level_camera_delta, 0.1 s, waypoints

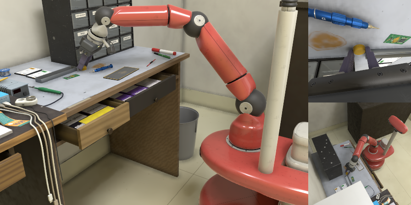R -295 360 1222, -49 86 14, -27 0 -96, 31. Camera 1099, -1 40 92, 100 2 0

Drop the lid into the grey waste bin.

R506484501500500500495
